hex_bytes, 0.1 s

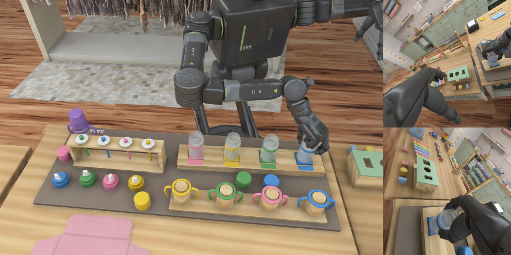R 385 744 651, 1 100 0, 75 -1 -67, 44, tips 15 17 124, 24 76 125, 6 76 125, -10 43 56, -22 42 51. L 571 504 862, 0 100 0, -30 0 95, 96, tips 15 12 123, 21 -106 124, 4 -106 125, -13 -107 122, -28 -104 102. Base. Camera 855, 0 71 70, 100 1 0

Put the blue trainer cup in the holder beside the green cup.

7FF801819800800800B167F77A682080582A80C80082B812800800800800800800800800800800800800000800800800800800800800800800800800800800800800800800800
